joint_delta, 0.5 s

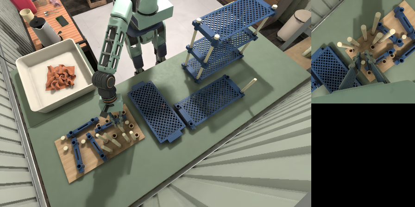R joints 41 65 -9 52 21 46 -31, 586 -515 955, 31 -15 -94, -42 -91 0, 15. Torso joints 446. Base. Camera 885 -485 1738, -34 23 -91, 53 85 1

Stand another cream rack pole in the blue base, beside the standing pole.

R484431502549490519497485 B500500500
